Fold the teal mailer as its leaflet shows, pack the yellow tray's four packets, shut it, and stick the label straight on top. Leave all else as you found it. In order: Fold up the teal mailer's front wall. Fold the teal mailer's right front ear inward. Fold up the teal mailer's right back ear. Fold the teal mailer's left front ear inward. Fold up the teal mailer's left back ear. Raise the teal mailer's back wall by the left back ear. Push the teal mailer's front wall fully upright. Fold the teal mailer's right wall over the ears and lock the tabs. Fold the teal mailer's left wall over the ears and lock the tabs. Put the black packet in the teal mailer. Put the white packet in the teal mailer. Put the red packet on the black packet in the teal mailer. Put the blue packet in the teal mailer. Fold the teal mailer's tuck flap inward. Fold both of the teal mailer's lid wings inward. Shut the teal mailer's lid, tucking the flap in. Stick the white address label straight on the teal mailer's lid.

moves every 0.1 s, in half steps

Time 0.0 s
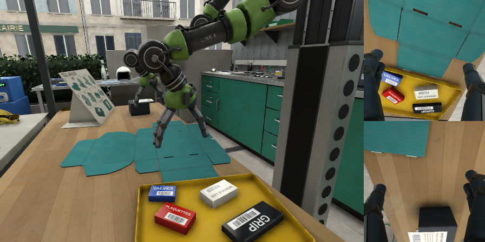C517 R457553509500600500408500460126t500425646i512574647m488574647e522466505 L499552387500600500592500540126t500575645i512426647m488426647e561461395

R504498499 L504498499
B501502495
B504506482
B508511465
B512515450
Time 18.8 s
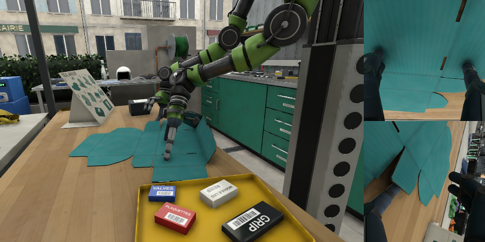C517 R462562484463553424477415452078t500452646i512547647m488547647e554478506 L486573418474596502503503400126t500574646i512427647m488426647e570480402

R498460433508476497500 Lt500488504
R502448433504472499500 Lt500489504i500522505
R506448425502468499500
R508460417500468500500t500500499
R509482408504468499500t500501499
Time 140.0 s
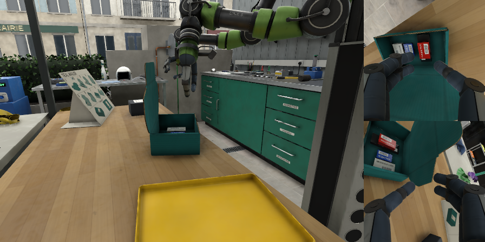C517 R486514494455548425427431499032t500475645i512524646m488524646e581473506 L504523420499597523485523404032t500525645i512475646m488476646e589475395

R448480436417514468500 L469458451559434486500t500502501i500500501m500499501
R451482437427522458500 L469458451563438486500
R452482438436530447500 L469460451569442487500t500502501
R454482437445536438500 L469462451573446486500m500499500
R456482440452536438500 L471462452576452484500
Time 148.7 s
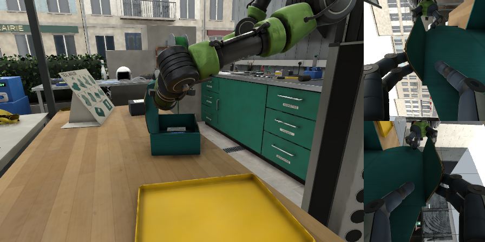C517 R479519467475494403509400503035t500474645i512528647m488524647e572469504 L480519414472495596490599503037t500526646i512468646m488475646e575470377

R501484540478500457500 L503484459524500457500i500506501
R501484550479502456500 L503484449524498457500
R500486553481504455500 L501486446521496456500i500503500
R498490550485506454500 L502490450516492457500
R496496544491510455500 L499496457511490456500
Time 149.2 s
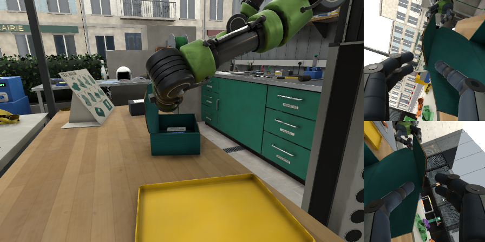C517 R479516476471489405478404518034t500474645i512525646m488525647e565465510 L480516405467489594521596519035t500526646i512474647m488475646e569466372

R497502534498514455500 L498502465504486456500
R495506528504516456500 L498506472498484455500
R496508522506518457500 L497508478495482455500
R495508521508518455500 L495510479495480455500
R494510519508520455500 L492510479495480455500
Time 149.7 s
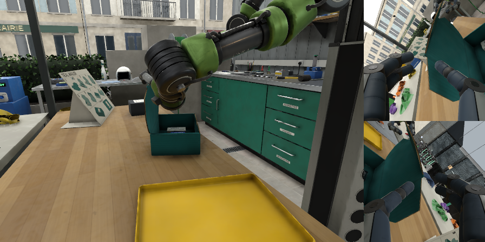C517 R477518482458501409452415521034t500474645i512525646m488525647e566465511 L479518399455502589547585523035t500526646i512474647m488475646e570466370

R491512518508520455500 L492512479494480456500
R491512518508520455500 L492510479494482456500
R491510518508520455500 L494510480494482456500
R492510520508518455500 L492510481494480456500
R492510520508518455500 L494510480492480454500
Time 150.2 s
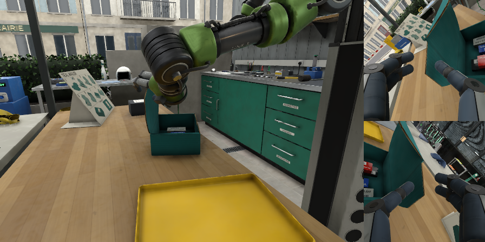C517 R475521486449521416430433525034t500474645i512525646m488525647e567466511 L476521394447521582569567527035t500526646i512474647m488475646e571467370

R491510518508518455500 L492510481492480454500
R491510518510520454500 L492510481494480456500
R491510518510520454500 L492512481494480456500
R491510518510520454500 L491510480495480455500
R491510518508518455500 L491510480495482455500
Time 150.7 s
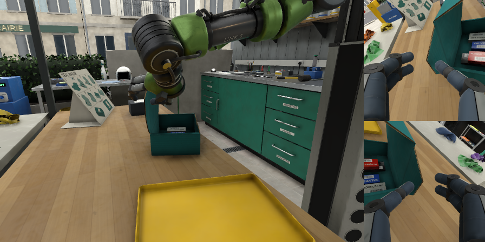C517 R472524491449543425416456533034t500474645i512525646m488525647e564464512 L474524390446543572582544536035t500526646i512474647m488475646e568465370

R491510516507516461500 L493508483494484460500
R495506511505512475500 L496504488496490473500
R499502506503506486500
L502498499499498496500
hold
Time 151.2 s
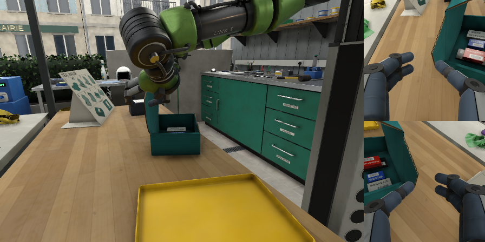C517 R471526493452554431412471538034t500474645i512525646m488525647e560461513 L473526388450554567586529541035t500526646i512474647m488475646e564462369

hold
R504508488t500502500i500498500m500497500 L504508512t500497500i500503500m500502501
R505518475501500502500t500505500i500495500m500495500 L503520525t500495500i500505500m500504501
R507526464m500495500 L505528535t500495500i500505500m500504500
R506528459t500505500i500495500m500495500 L506530540t500495500i500505500m500506500
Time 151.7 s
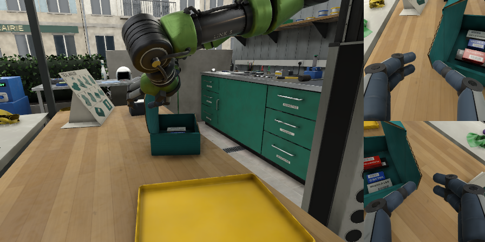C517 R471528490452554431412471538026t500478645i512522646m488521647e560461512 L473528391450554567586529541027t500522646i512478647m488478647e564462370

R506528459t500505500i500495500m500495500 L506530540500498500500t500495500i500505500m500506500
R507528461t500505500i500495500m500495500 L506528537t500495500i500505500m500505500
R505520472t500505500i500495500m500495500 L505520528t500495500i500505500m500506500
Rt500505500i500495500m500495500 Lt500495500i500505500m500506500
Rt500505500i500495500m500495500 Lt500495500i500505500m500506500
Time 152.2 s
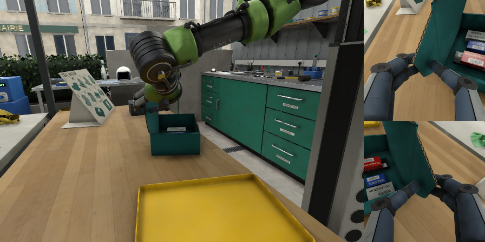C517 R472534483452554431412471538010t500486645i512514646m488513647e559461509 L474534398449554567586529542010t500514646i512486647m488487647e564463372

Rt500505500i500495500m500495500 Lt500495500i500505500m500506500
Rt500505500i500495500m500495500 Lt500495500i500505500m500506500
R504498499500502500500t500505500i500495500m500495500 L504498499500498500500t500495500i500505500m500506500
R513498498501514497500t500499500i500495500m500499500 L511498502501486497500t500499500i500506500m500501499
R521498495500528493500t500505498i500497499m500496498 L521498505500472493500t500495497i500504498m500505497
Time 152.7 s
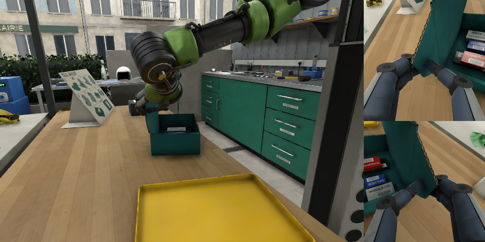C517 R472534483451554432413471539003t500490646i512509647m488510648e561462509 L474534398448554566585529543002t500510646i512491648m488491648e565463373

R531498493499540491500t500514493i500491495m500489495 L531498510500460490500t500486493i500510495m500512494
R535496490498544490500t500521488i500486492m500483491 L534496510502454489500t500479488i500515492m500519491
R534496489496546488500t500522488i500484492m500481491 L534494513505452489500t500478487i500516491m500520490
R531496486495546489500t500520489m500481490 L530496516508454490500t500480489
R529498482493548490500t500519490m500480490 L527496518508454490500i500515493m500521490
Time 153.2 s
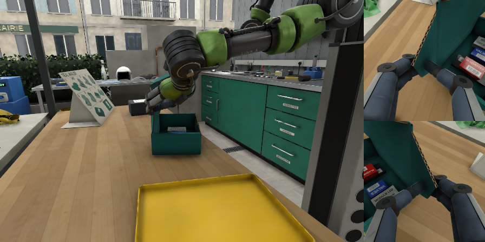C517 R477533482437558448426478564000t500493644i512507646m488509647e580473503 L479534399435558549571522567000t500507644i512493646m488491647e584473378

R527498479493546490500 L525498522508454490500
R526498477492546491500 L524496525509454492500
R523496474490546490500 L524496527510452493500
R524498471490546492500 L522498528510452493500
R522498472488546494500 L519498528511454495500
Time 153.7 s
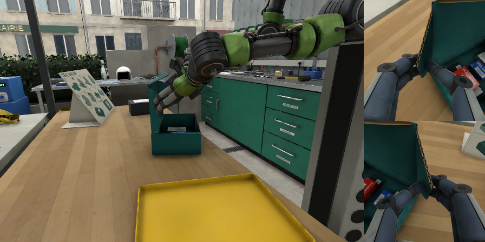C517 R482533478428561467450486585000t500493644i512507646m488508646e596477498 L483534403426561529546514588000t500507644i512493646m488493646e600477383

R521500471488546496500 L518498529512454496500
R518500470487546499500m500483492 L516500530513454501500
R520502469487546502500 L517502532514454503500
R520502469487546506500 L517502532515454507500
R523506470486544512500 L520506532514456513500
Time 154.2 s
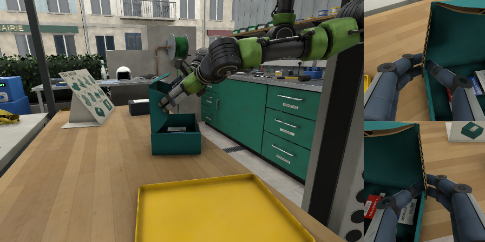C517 R485534473421560487480494598000t500493644i512507646m488507645e610479496 L486534408421560509515505599000t500507644i512493646m488493646e612479385

R524508471486540519500 L522508531514460520500i500515492m500518491
R528518478488530528500 L527516525511470529500
R533524484491520536500 L530524516506480537500
R536532492494512541500 L535532508502490542500m500516493
R537536497498506543500t500520489i500484492m500485493 L536536502498494543500
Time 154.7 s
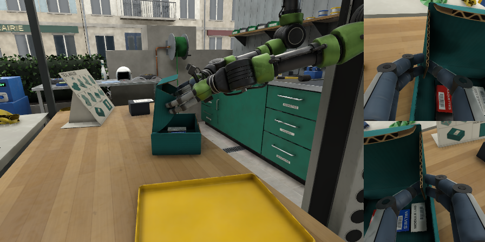C517 R490537469410544500501502600000t500492645i512507646m488506645e619478497 L491537413410544496495498600000t500508645i512493645m488494645e620478384

R533540502502502545500 L534540500498498546500
R531542503503498547500 L532542497496502547500
R528544505503496549500 L528544495495502549500
R525544507503496549500 L524542493495502549500
R517532507502498538500 L519530492495500538500
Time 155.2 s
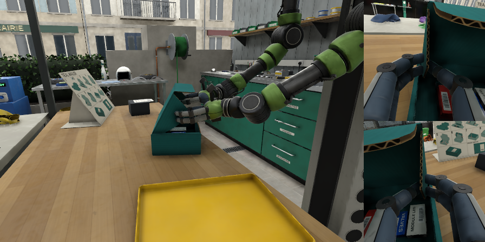C517 R496544469401513499499502600000t500492645i512507645m488506645e614479496 L498544413401513496496498600000t500508645i512493645m488494646e615479385

R509518506502500523500 L510516493
L504504495498500511500
hold
L503498501
hold
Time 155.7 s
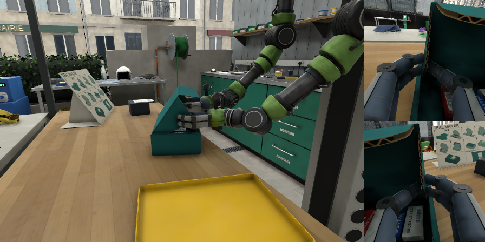C517 R497546470400503499499501600000t500492645i512507645m488506645e608478495 L499546412400503496496499600000t500508645i512494645m488494646e609478386

hold
hold
L503496501500500500500t500486493i500510496m500511495
Ri500485493m500486494 L503496501499498498500t500497499i500502499m500503499
L504494499501498497500t500501500i500499500m500499500
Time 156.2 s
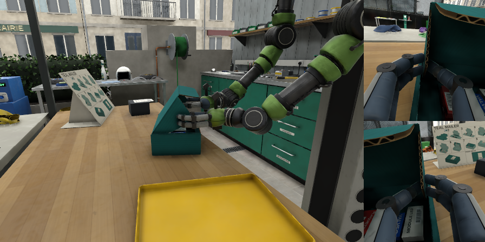C517 R497546470400503499499501600000t500492645i512507645m488506645e608478495 L499546412400504496496499600000t500509645i512493646m488493646e610478386

L507494500t500502500i500498500m500498500
L523496501t500503500i500497500m500497500
L538496503t500505500i500495500m500495500
L553498502t500514500i500485500m500485499
L558496503t500521500i500476500m500481499
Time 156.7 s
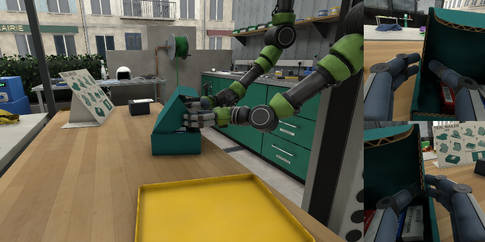C517 R497546470400503499499501600000t500492645i512507645m488507645e608478495 L504546412400505495495499600021t500519645i512481646m488481646e616479385

L560496502t500518500i500480500m500480499
L558494499499500498500i500489500m500488500
L543490475492508496500i500497500m500495501
L527482447486514490500
L514476425479520488500
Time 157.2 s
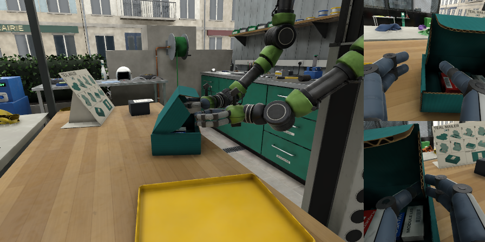C517 R497546470400503499499501600000t500492645i512507645m488507645e607478495 L513543408400508500500503600050t500534645i512467646m488466647e628478383

L508472414473526482500
L503466417469530480500
L499456435466532475500
L491446455466530475500
L484434480466530475500
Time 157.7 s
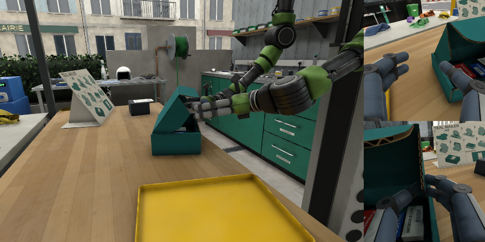C517 R497546470400503499499501600000t500492645i512507645m488507645e607478495 L513535395404523518523523595050t500534645i512467646m488467647e634476391

L477426494464530476500
L472420505464532476500
L472420509465532478500
L474424518467532477500
L474432533468530478500
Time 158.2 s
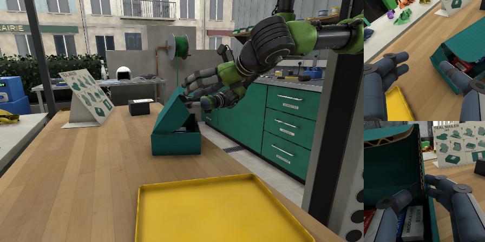C517 R497546470400503499499501600000t500492644i512507645m488507645e607478495 L507518398417546531550539577050t500534645i512467646m488467647e627478389

L478448559468530478500
L480468587469528480500
L484486613472528481500
L486502627475526481500
L488516620479524483500
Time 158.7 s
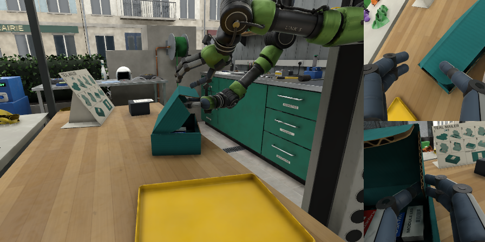C517 R497546470400503499499501600000t500492645i512507645m488507645e608478495 L503516417429562534567544559050t500534645i512467646m488467647e618478385

L488528598484520484500
L488542564490514485500
L488548532495508486500
L494536512
hold
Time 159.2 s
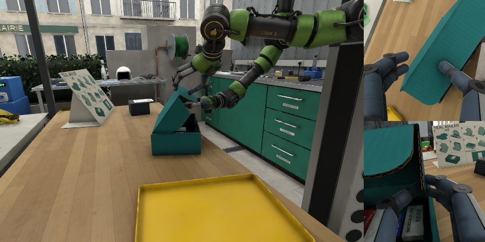C517 R497546470400503499499501600000t500492644i512507645m488507645e608478495 L501523428438570535576541551049t500533645i512467646m488467647e608478386

hold
Lt500502501
hold
Rt500521488
Rt500520489m500487495
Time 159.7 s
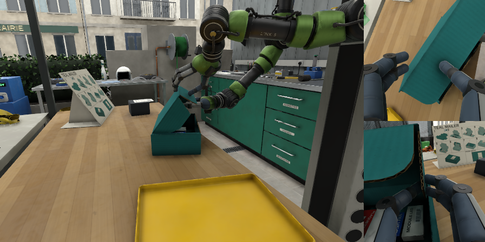C517 R497546470400503499499501600000t500492644i512507645m488507645e608478495 L501524428438570535576541551050t500534646i512467646m488467647e608478386

R502496499t500510495i500493497m500494498 L497506499499500496500
Rt500499500i500500501m500499500 L490512500500500490500
R502494499501498497500t500498500i500502500m500501500 L486518500500500486500
Rt500498500i500503500m500503500 L480520499500500483500t500502500
R513496501t500497499i500503499m500504499 L486518500500500486500
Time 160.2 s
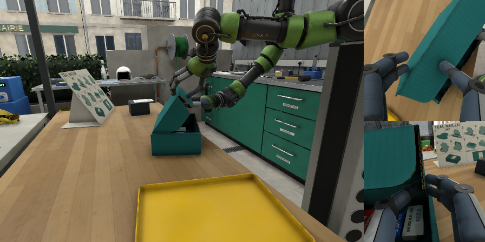C517 R497546470400504498498501600003t500490645i512510646m488510646e609479495 L499527428444575536579534551051t500535646i512467646m488467647e603478387

R529498499499500503500t500491500i500509500m500509500 L490514500
R550500499499500506500t500485501i500517500m500516500 L497512499499498496500
R566500500498500508500m500514500 L501508502497498499500
R571498507500500510500i500508500m500508500 L506508501495498503500t500499500
R565498516501500509500i500502501 L511510502495498506500
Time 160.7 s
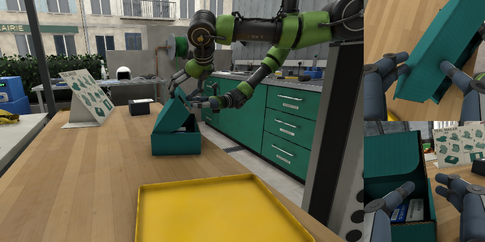C517 R508546470400500498498501600034t500475646i512526646m488526646e616478496 L498529428446577534579533551052t500535645i512467646m488466647e600477387

R550494533500500507500i500499501m500500501 L516516501492498510500
R535490551 L521522502489496512500t500497499i500502500m500503499
R523486564 L527528503487496516500t500494499i500504500m500506499
R516484569m500499500 L528530502484494519500
R510480571 L530534501485492520500
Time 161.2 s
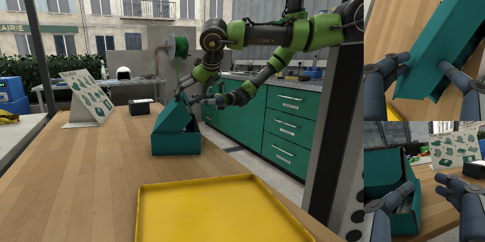C517 R514544481400498498498501600034t500474646i512525647m488525647e623478495 L502534428438574526574545550048t500533645i512470646m488466647e607478387

R506478569 L528536502485492520500t500497500m500505500
R502478562 L528538502484490519500t500499500i500499500m500504500
R500482549 L527540503483486517500m500503500
R500486534 L523542506483482514500t500500501i500498500
L521546505482480513500
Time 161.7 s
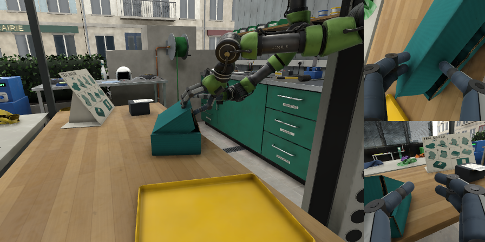C517 R514540492400498498498501600033t500474646i512525647m488525647e624478492 L507541429428568512564558550049t500533645i512469646m488466647e616479385

L518540505485480506500m500502500
L518536505488482496500t500501500i500499500
L514526503492488481500
L511518502496492466500
L510514500499496457500
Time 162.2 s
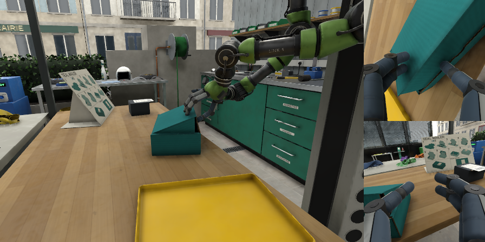C517 R514540493400498498498501600033t500474646i512525647m488525647e624478491 L510548429434575500564556552051t500535646i512468646m488465647e614479386

L512520499500498451500t500498499m500505499
L514526500502500457500t500499500i500499500m500503499
L512530499503500469500
L512534499m500504499
L510534500502500492500
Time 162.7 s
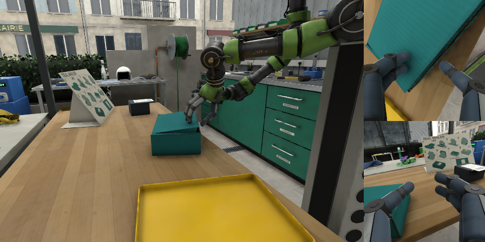C517 R514540493400498498498501600033t500474646i512525647m488525647e624478491 L512554429453588500576540552051t500534646i512467646m488464646e604478390

L507528500m500505500
Lm500506500
hold
Lm500506500
Lm500507499
hold
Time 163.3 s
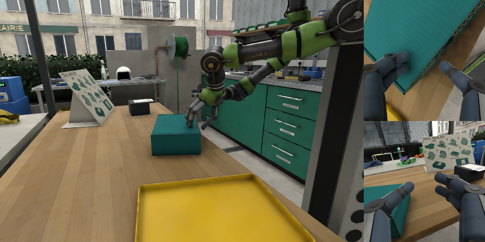C517 R514540493400498498498501600033t500474646i512525647m488525647e624478491 L513556429454589500576539552050t500534646i512467646m488465647e603478390

R499500506507498500500t500496500i500503500m500503500 L503494501t500503500i500497500m500504499
R486506532529490499500 L504470499
R473512563553480500500 L504442499500498500500m500502500
R463518587569474498500t500499500 L502418499502490496500m500497501
R460522596578470497500 L499412498506476491500m500496501
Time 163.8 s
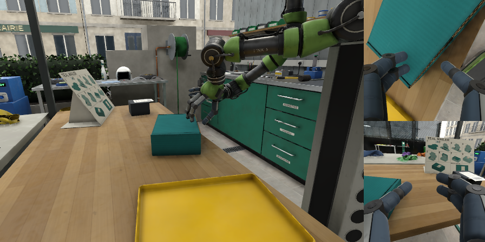C517 R510541500401499489490478597040t500471646i512528647m488528647e618478492 L513549429455589500575538553053t500537646i512465646m488468646e604478389

R459522599580470496500 L491430497512454482500
R459522599583470496500 L484452494516436474500m500498500
R459520599583470496500 L478472493519424467500
R458520597583470496500 L477480492519418465500
R457518596583472496500 L476482490519416465500
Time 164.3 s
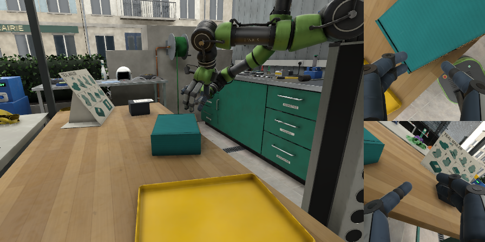C517 R502546520405513471471430565040t500471646i512528647m488528647e604478502 L510540428473596494551520584055t500537646i512465646m488465647e599477390

R458518595583472496500 L475482488519416465500
R458516595581470497500 L475484488520416466500
R457516593581470497500 L478484489519422467500
R457516593581470497500 L487490492514444478500
R461516583577472498500
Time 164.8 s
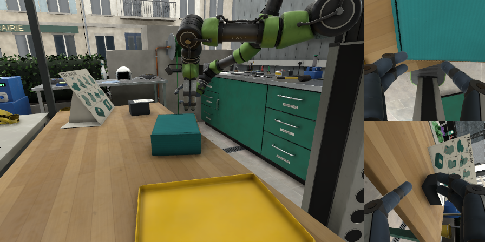C517 R493551539413533465461408510040t500471646i512528647m488528647e593475512 L506537426499600499501501600055t500537646i512465646m488464647e591475391

R473510560555482498500 L501498497
R487504531530490498500
L502498496500500500500
hold
hold
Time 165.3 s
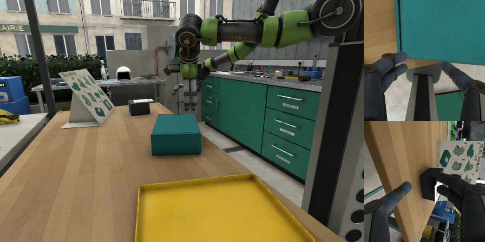C517 R489553547416543466461409484040t500471646i512528647m488528647e589474514 L505536426500600500496500600055t500537646i512465646m488464647e590475390

hold
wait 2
R502498496
L503500498
hold
hold
